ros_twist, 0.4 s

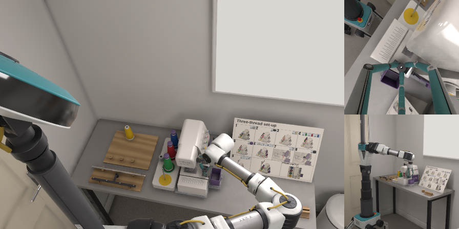R 513 -282 877, 12 27 -96, 99 -13 9, 20, tips 0 -17 199, 14 9 200, -13 8 197. Base. Camera -278 -298 2281, 63 11 -77, 7 -99 -9

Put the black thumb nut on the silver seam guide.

twist: {linear: {x: 0.000, y: 0.001, z: 0.002}, angular: {x: 0.12, y: 0.29, z: -1.01}}
gripper: {position: 0.005}
thumb: {thumb_x: 0.000, thumb_y: 0.000, thumb_z: 0.000}
index: {index_x: 0.004, index_y: -0.002, index_z: 0.001}
middle: {middle_x: 0.000, middle_y: 0.000, middle_z: 0.000}
cmd_vel: {linear: {x: 0.000, y: 0.000}, angular: {z: 0.000}}
